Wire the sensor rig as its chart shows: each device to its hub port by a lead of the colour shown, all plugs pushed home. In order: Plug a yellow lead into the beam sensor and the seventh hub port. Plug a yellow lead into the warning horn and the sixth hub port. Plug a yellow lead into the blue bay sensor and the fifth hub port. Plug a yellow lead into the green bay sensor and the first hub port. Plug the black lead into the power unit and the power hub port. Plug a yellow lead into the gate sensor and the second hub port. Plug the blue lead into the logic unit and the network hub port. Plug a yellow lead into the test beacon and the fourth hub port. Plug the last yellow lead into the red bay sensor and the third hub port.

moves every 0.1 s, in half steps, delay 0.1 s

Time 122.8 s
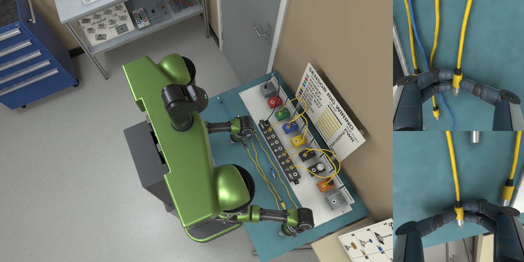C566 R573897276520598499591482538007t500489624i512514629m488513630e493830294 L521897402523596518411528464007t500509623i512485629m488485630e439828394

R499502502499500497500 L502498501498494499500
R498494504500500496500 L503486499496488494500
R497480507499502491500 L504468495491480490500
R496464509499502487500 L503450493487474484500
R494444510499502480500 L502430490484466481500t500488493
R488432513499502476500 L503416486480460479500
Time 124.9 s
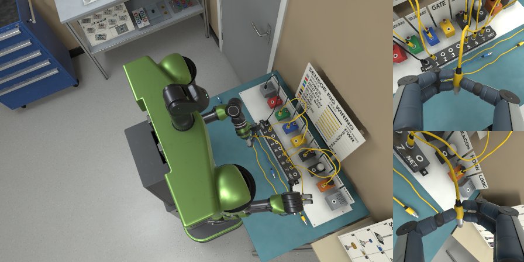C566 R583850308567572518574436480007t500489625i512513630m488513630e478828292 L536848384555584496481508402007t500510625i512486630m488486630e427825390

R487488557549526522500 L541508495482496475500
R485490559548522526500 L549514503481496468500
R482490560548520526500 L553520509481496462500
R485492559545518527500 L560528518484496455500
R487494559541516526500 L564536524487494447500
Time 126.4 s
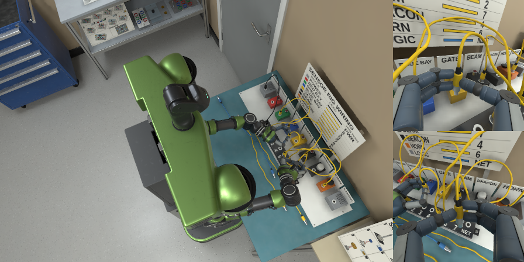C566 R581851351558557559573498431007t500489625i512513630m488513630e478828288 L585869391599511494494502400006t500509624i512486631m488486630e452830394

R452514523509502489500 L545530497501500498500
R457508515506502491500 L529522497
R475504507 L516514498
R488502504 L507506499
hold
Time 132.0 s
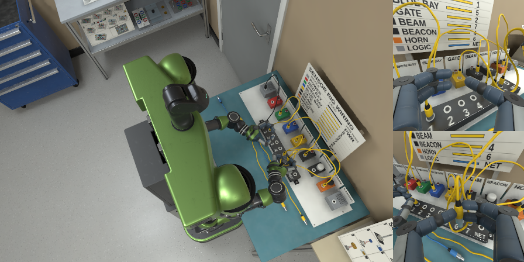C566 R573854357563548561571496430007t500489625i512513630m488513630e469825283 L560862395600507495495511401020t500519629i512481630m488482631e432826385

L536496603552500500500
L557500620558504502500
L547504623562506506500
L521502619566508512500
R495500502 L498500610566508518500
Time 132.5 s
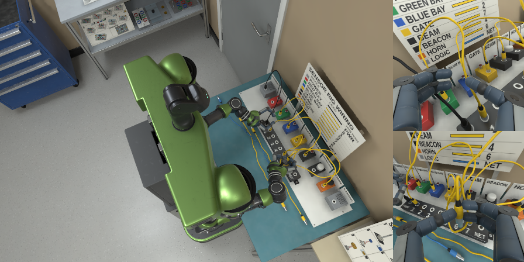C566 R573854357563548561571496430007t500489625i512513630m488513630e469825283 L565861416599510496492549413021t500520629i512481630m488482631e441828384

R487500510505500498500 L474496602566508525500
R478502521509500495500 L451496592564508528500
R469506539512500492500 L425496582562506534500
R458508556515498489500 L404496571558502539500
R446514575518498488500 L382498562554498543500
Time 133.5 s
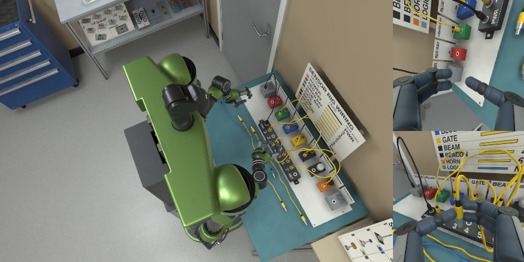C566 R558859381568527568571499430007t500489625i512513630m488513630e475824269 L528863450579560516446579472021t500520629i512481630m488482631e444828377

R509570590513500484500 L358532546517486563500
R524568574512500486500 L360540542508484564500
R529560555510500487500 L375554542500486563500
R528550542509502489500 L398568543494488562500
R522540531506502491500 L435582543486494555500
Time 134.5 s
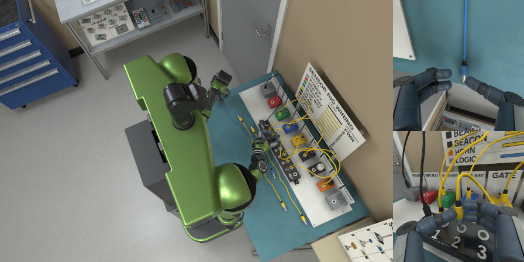C566 R564877402571509569570498429007t500489625i512513630m488513630e495830287 L492889466518597517409523467021t500520629i512481630m488482631e453830388

hold
hold
hold
hold
hold
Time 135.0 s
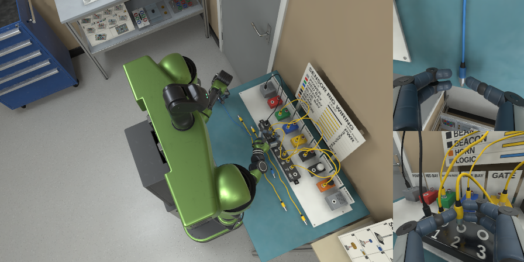C566 R564877402571509569570498429007t500489625i512513630m488513630e495830287 L492890466517597515408521466021t500520629i512481630m488482631e454830390

hold
R499498497501500498500
hold
hold
Ri500486490m500487493
hold
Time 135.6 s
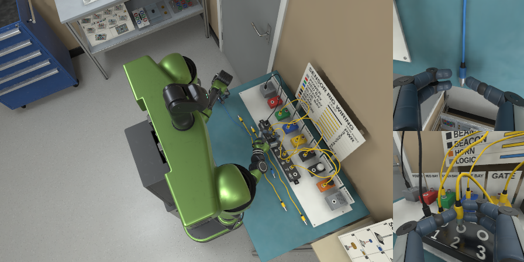C566 R564877402571509569570497429007t500489625i512513630m488513630e495830287 L492890466517597515408521466021t500520629i512481630m488482631e454830390

hold
hold
R500504500503500499500
R502508501505500498500
R503512499505500498500
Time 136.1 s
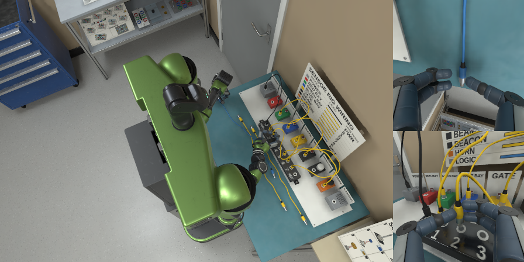C566 R564877402571508570570498429007t500489625i512513630m488513630e495830287 L492890466517597515408521466021t500520629i512481630m488482631e454830390

R501512498
R499512497503500499500
R499512497
hold
hold
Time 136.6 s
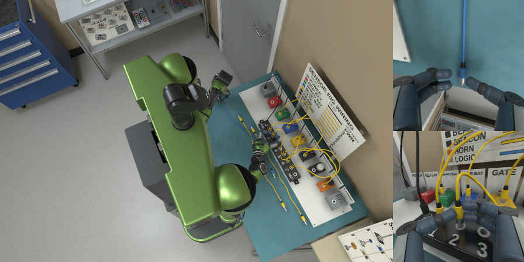C566 R565880402572506570570499428007t500489625i512513630m488513630e497830290 L492890466517597515408521466021t500520629i512481630m488482631e454830390

hold
R498506499
R498512499
R498516499
R498518499
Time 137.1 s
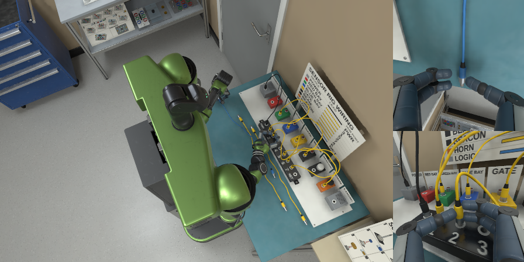C566 R565881402571505570570499428007t500489625i512513630m488513630e497830290 L492890466517597515408522466021t500520629i512481630m488482631e454830390

R499518497
R499520497
hold
hold
hold
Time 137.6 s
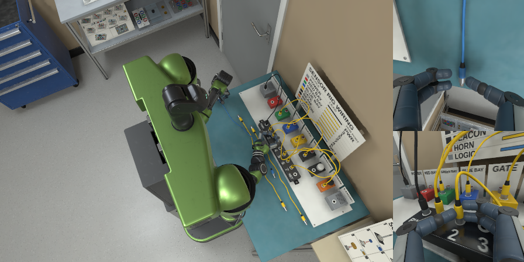C566 R565883402571505570570499429007t500489625i512513630m488513630e498830292 L492890466517597515408522466021t500520629i512481630m488482631e454830390

R499504497t500509496i500490494m500490495
R497498497t500503498i500496498m500496498
R492496493t500499500i500501500m500501500
R485494485t500498500i500502500m500502500
R472488473t500497500i500503500m500503500
R461480463
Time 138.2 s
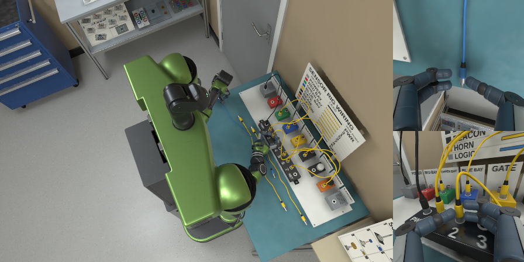C566 R564883401571506570570499428011t500487625i512515630m488515631e497830290 L492890466517597515408521466021t500520629i512481630m488482631e454830390

R454466455t500497502i500502500m500503500
R448456448t500497503 L497498497
R440446441501496498500t500497503i500501500
R430440433502490496500t500497502i500501500
R417442418498480495500
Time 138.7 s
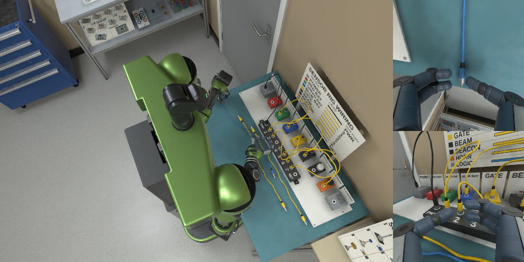C566 R553875391571506570571498429019t500483628i512518630m488518631e489828277 L492890466517597515408521466021t500520629i512481630m488482631e454830390

R410442409494470493500
R433446406486466492500
R465450412474466489500
R501464425459470490500
R522478436445476491500
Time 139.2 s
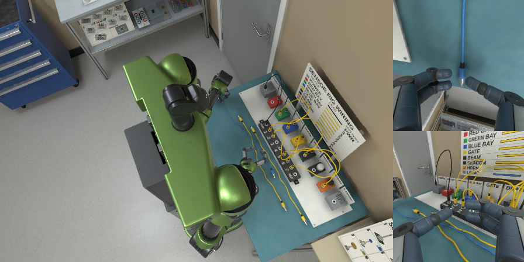C566 R539862373555509583583488446020t500481629i512518630m488519631e470820261 L492890466517597515408522466021t500520629i512481630m488482631e454830390

R526490442438480494500
R518498445435482495500
R503502445434482497500
R490504444434482497500
R478506443434482497500
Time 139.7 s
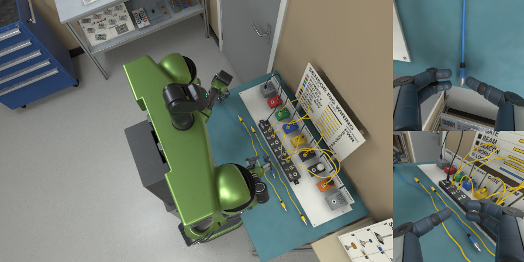C566 R541861361543544579589466470020t500481629i512518630m488519631e458818271 L492890466517597515408521466021t500520629i512481630m488482631e454830390

R474510446432482496500
R493516458434484492500
R522520472433488490500
R554528485434494488500
R571536495434498488500
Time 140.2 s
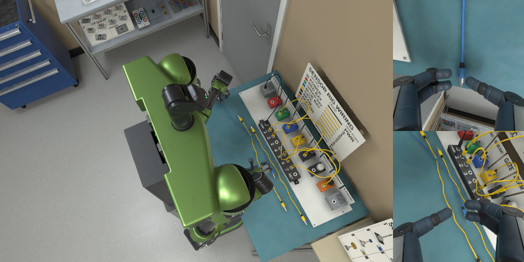C566 R540865351538574555589454500020t500481629i512518630m488519631e464820268 L492890466517597515408522466021t500520629i512481630m488482631e454830390

R575550501434504492500
R571560505435508495500
R556570506442508500500
R540574503448506505500
R523570501462504508500
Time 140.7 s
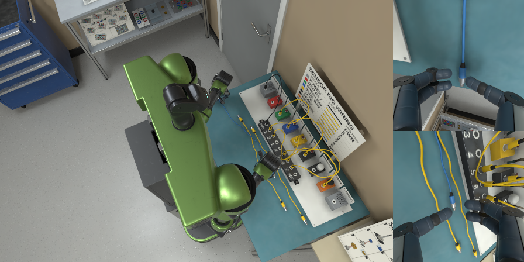C566 R555878351542589516587455519020t500481629i512518630m488519631e487829280 L492890466517597515408521466021t500520629i512481630m488482631e454830390

R513558501475502509500
R504536500
hold
hold
R498500499500500500500
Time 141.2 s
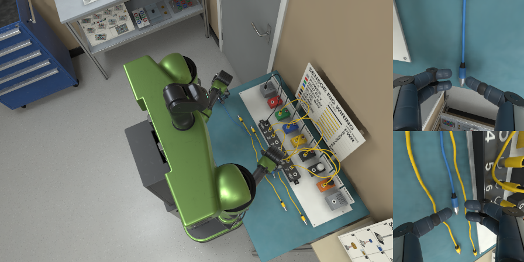C566 R557887350538592502589462524020t500481629i512518630m488519631e495830288 L492890466517597515408521466021t500520629i512481630m488482631e454830390

R498500499
hold
R502510496498500504500 L498504499499496502500
R509528495496498509500 L496514500499486502500
R511540494497498514500 L494524500498482504500
R510540496497498514500 L494530500497486507500
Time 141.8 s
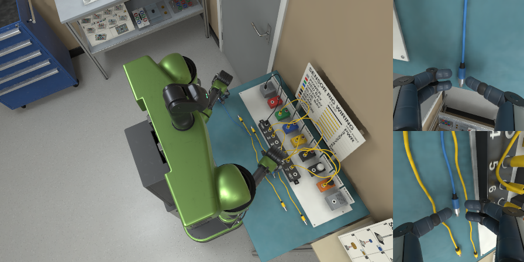C566 R558890350535594501590466525020t500481629i512518630m488519631e496830290 L492891466516597516410521462021t500520629i512481630m488482631e454830390

R505536498498498510500 L496532498496494509500
R501536498497500507500 L498534499497498507500
R498530499 L498528499
R499522497499500502500t500497502 L499522497499500502500t500501502
Rt500495504 Lt500503504
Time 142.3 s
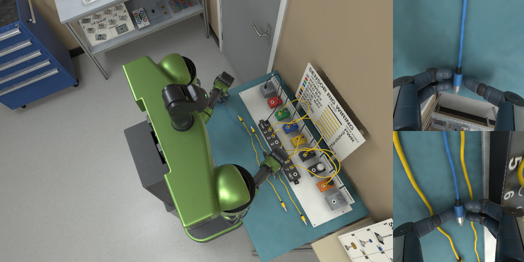C566 R558896350529596499592472526016t500485625i512518630m488519631e499830293 L490897466510598515411515458018t500516626i512481630m488482631e456830393

Rt500492506 Lt500505506
Rt500491508 Lt500507507
Rt500489508 Lt500508508
Rt500488509 Lt500509508
Rt500495507i500496500m500495499 Lt500503506i500504500m500505500
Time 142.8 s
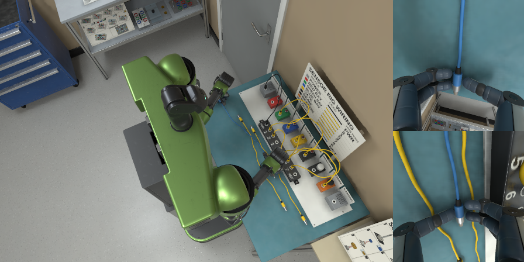C566 R558896350529596500592472526016t500486625i512518630m488519631e499830293 L490897466510599514411515458017t500515626i512481630m488482631e456830393

Rt500499505i500495500 Lt500500504i500505500
Rt500500504i500495500m500495500 Lt500499503i500505500m500505499
Rt500495504i500499500m500499500 Lt500504504i500505500m500503500
Rt500500501i500495497m500495497 Lt500499500i500505498m500505497
Rt500507497i500489494m500489494 Lt500492496i500509495m500510494
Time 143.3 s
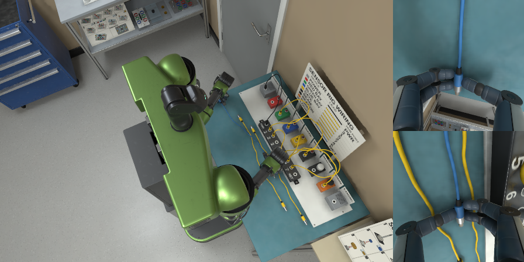C566 R558897350529596500592472526010t500488625i512515631m488515631e499830293 L490897466510598514411515458010t500513626i512486630m488486631e456830393

Rt500512493i500486492m500486492 Lt500486492i500513492m500514491
Rt500511495m500487493 Li500512494m500513493
Rm500487493 Lt500489495
R500508500
hold
hold
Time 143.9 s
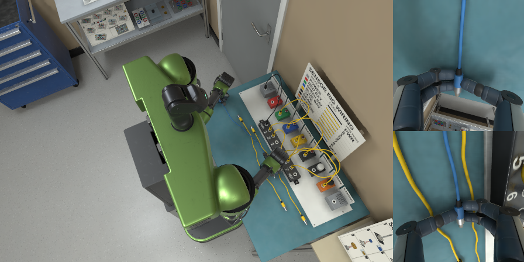C566 R558897350529596499592472526007t500490623i512514629m488514629e499830293 L491897466510598514411515458007t500512623i512487628m488487629e456830393

R500498500504504502500 L502496496505502498500
R499484502509510499500 L503478493509504495500
R498464504515518500500 L505452487516504492500
R496444505520524498500 L508426480521506487500t500488493i500513493m500514492
R494424504528530501500 L511402468527504481500
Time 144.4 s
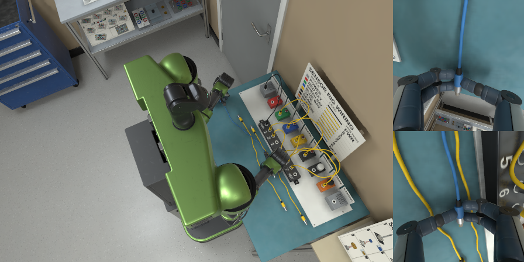C566 R559894351529596503594471519007t500490624i512514630m488514630e498830292 L492893465513597520411520460007t500512625i512487629m488488630e454830390

R491412501532534502500 L517388459530504475500
R494410500533534503500 L536388459529504471500
R496414498531532504500 L559396461524506469500
R499422497528528505500 L582408464519504464500
R499428497526526506500 L594418465513502462500
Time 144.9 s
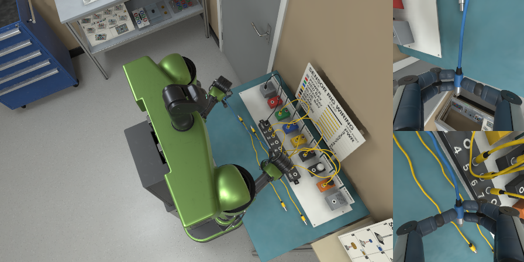C566 R557876351530594517595471490007t500490624i512514630m488514630e492830287 L500870458531587537415544469007t500512625i512487629m488488630e443828378

R500432494524524505500 L600426457508498458500
R502436490524524505500 L599432448501494455500
R502438486522524505500 L598438434491488453500
R502442484522522505500 L593446426483482452500
R503450482519520506500 L582460415472478456500
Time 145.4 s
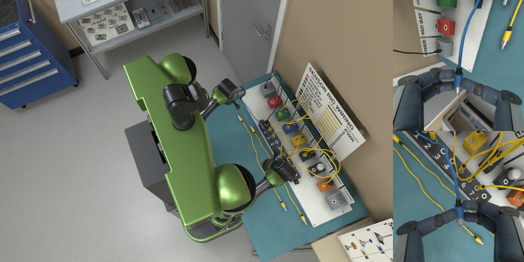C566 R558862350530591527592479468007t500490624i512514630m488514630e487829285 L521855448554573542434568467007t500512625i512487629m488488630e437827379

R504456480517518505500 L566472408464476461500
R506464481514516503500 L540484402457474467500
R506470479512514503500 L517490395452474474500
R505474478513514501500 L500490388448474479500
R505476476513514501500 L493488385447476481500
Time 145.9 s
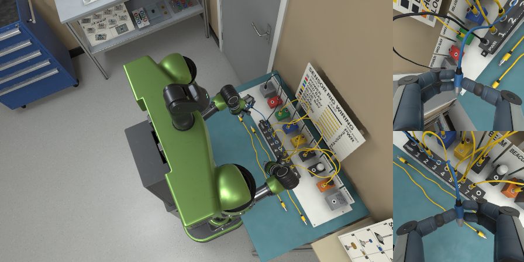C566 R559853346531589534588487455007t500490624i512514630m488514630e483829286 L532850428564568535460568439007t500512625i512487629m488488630e432826381

R506480474511514500500 L491488384447478483500
R507482473510512502500 L492490387444482484500
R508486471508512501500 L496494388444484484500
R510488470508514501500 L501498392441484485500
R513490469509514499500 L512502397442486483500
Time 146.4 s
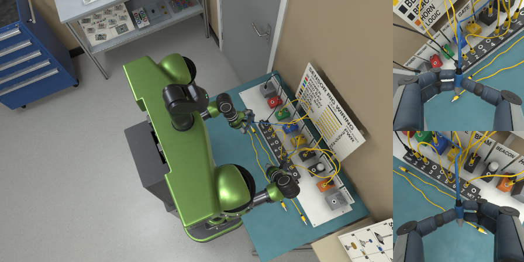C566 R561849340534586538584491446007t500490624i512514630m488514630e479828287 L532848404568571518479543412007t500512625i512487629m488488630e419821381

R514492467509514499500 L523506401442486483500
R516494466510514497500t500511493m500487493 L539510406444488479500
R519496464510514497500 L550512408444488477500
R521496463510514496500 L559516409447486472500
R526496463512514496500 L566518408450484469500
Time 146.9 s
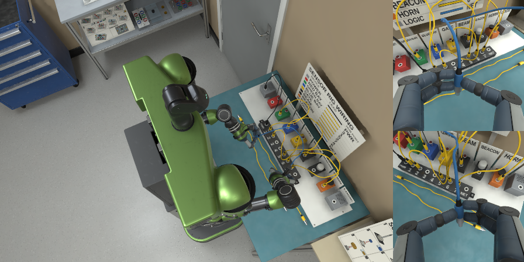C566 R565848333538583540578495437007t500490624i512514630m488514630e476827290 L539849383577564498492506401007t500512625i512487629m488488630e413819387

R530498458513514495500 L570526403456482465500
R534500458514512493500 L575530401465478460500
R539502458515512491500 L574534405477474460500
R540502460515510489500 L571536410490468461500
R545504458516510487500 L570540414502462468500
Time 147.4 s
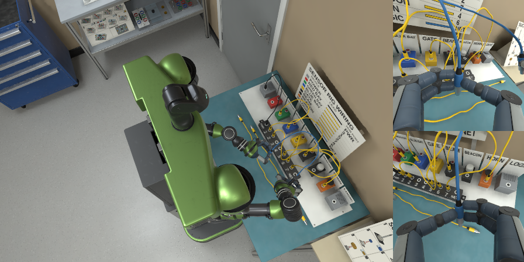C566 R572848325546577545571498430007t500490624i512514630m488514630e476827294 L555853362592540496504480402007t500512625i512487629m488488630e419822404

R550508456517510485500 L570544414512454475500
R558510453518508482500 L568540418518450482500
R565514453519506480500 L564536422522448489500
R572516452521504476500 L560536434525446497500
R583520450522502472500 L558536444528446501500
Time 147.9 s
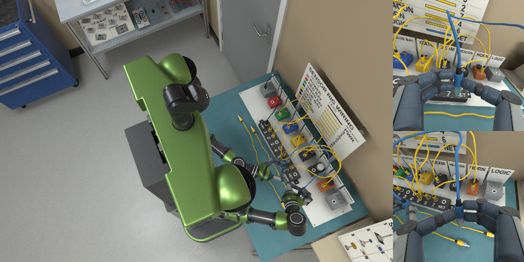C566 R584849316557564552567500426007t500490624i512514630m488514630e482829298 L570861346592523530534486407007t500512625i512487629m488488630e447829403

R595526448524500467500 L552534458527454502500
R605536448529500462500 L545534475526464500500
R613544456531500461500 L538536496519478497500
R615554467531500461500 L534538512514490493500
R608558484528500464500 L530538521507498492500
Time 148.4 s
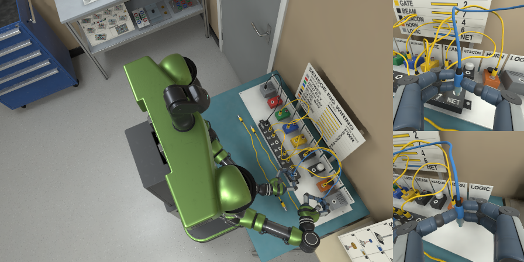C566 R606856306569536563567499426007t500490624i512514630m488514630e498830293 L580868340580514558559502419007t500512625i512487629m488488630e469828381

R594562497525502469500 L529536525505500493500
R576558509518502477500 L526532521
R560554518513502484500 L521528517
R543544522509502489500 L515522515500502500500
R528534520 L513516512
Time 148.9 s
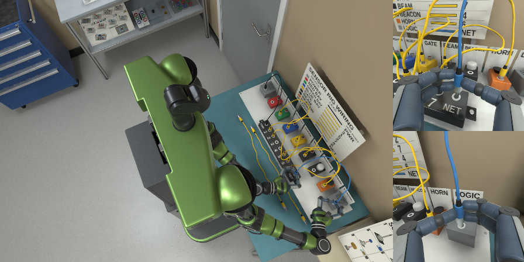C566 R625868306574512566567497426007t500490624i512514630m488514630e519828285 L586876344580509559559502419007t500512625i512487629m488488630e476826377

R515522515503502497500 L507510509
R507510509
hold
hold
hold
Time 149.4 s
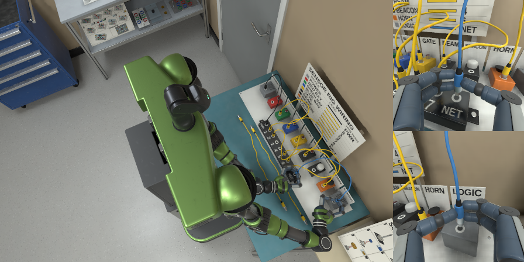C566 R628872308575509566566498425007t500490624i512514630m488514630e526826283 L588878346581509558559502419007t500512625i512487629m488488630e478826376

hold
hold
hold
hold
L497496503
hold
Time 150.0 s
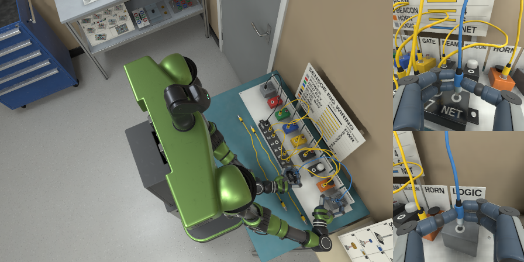C566 R628872308575509566566498425007t500490624i512514630m488514630e526826284 L588878346581509558558502419007t500512625i512487629m488488630e478826376

hold
L497498503
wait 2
L497500501501500498500
R498502504498500499500 L497504501503500497500
R498506504 L497508501506500496500
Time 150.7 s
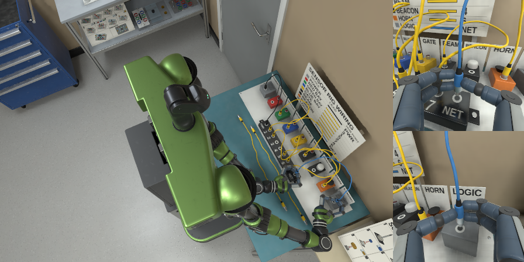C566 R628872308575509566566498425007t500490624i512514630m488514630e526826283 L588877346581509558559502419007t500512625i512487629m488488630e478826376

R498508504 L497512501
R498510504 L499512502
R497510503 L498512504
R497512501 L498512504
hold
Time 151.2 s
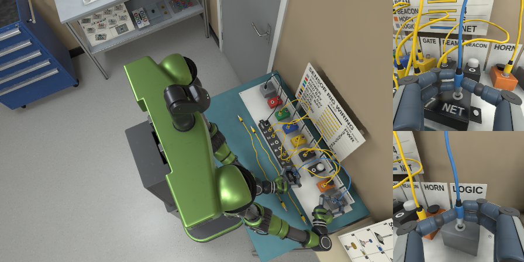C566 R628874309575509566566497425007t500490624i512514630m488514630e527825283 L588880346581506559559504419007t500512625i512487629m488488630e480825374

R497504501
hold
hold
hold
hold
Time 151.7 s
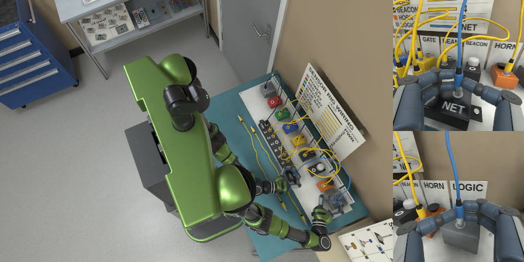C566 R628875309575509565566497425007t500490624i512514630m488514630e528825283 L588881346581506559559503419007t500512625i512487630m488488630e481824373

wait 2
R497504501 L497506501
R497510501 L497510501
R497514501 L499514502
R499516502 L499516502
R499518502 L499518502
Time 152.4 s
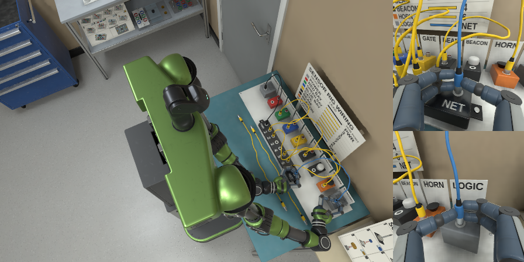C566 R628876309575509566566497425007t500490624i512514630m488514630e529825283 L588882346581506559559503419007t500512625i512487630m488488630e482824372

R499520502 L498518504
R499518502499500502500 L498518504
R499512502
hold
hold
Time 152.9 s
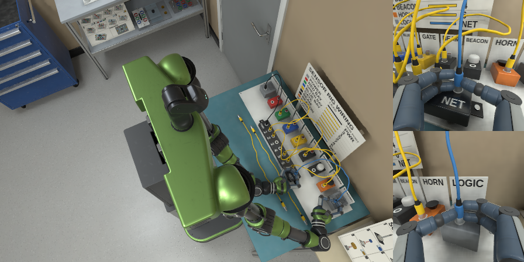C566 R628878309575509565566497425007t500490624i512514630m488514630e531824282 L588883346581506559559503419007t500512625i512487630m488488630e484823370

R499504502t500508496i500489494m500490495 L498502504t500491496i500510495m500510495
R497498501t500503499i500496499m500496499 L497498503t500497498i500504498m500504498
R491494496t500499500i500501500m500501500 L490494498t500501500i500499500m500499500
R481492488t500498500i500502500m500502500 L482492491i500499500
R469486476t500498499i500503499m500503499 L469486481
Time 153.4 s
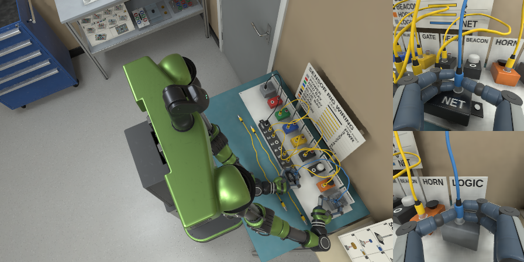C566 R628877309575510565566497425009t500489625i512515631m488514631e529825282 L587883346581506559559504419009t500513625i512486630m488487631e483824372

R457476467 L457478472
R446464458t500497502m500502500 L445466465t500500501i500499500m500497500
R440452456499498497500t500496504i500501500m500502500 L438456462501500498500t500502503
R432444459484496496500t500495504 L425448472502510496500t500503503i500498500
R428444471469492496500t500496503 L411444485505524498500t500503503
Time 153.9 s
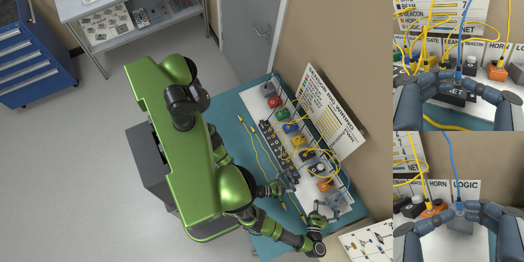C566 R620872301575510566566497425015t500485626i512518630m488517630e519828284 L579878340581506559559504419011t500514626i512485630m488485630e475826374

R425452487450490495500t500497502 L396448511512540496500t500503502
R426462500440488495500 L388452532519552497500
R429472510433488494500 L383460547525558497500
R432480513432488496500 L386466553530560499500
R434486514431488500500 L388472558536556502500
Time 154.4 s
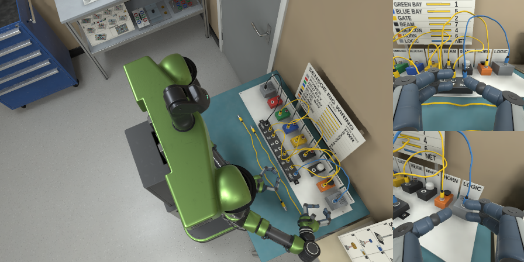C566 R605864298571530564571470436020t500481629i512518630m488518630e502830291 L559868341594501535534511407016t500517629i512484630m488484630e452830401

R434492514430486502500 L397476566542552504500
R430498517431484504500 L425480582543538507500
R430506519432484507500 L463482597544522509500
R428514518432482509500 L507484611543504511500
R429520516433480511500 L537486621542492513500
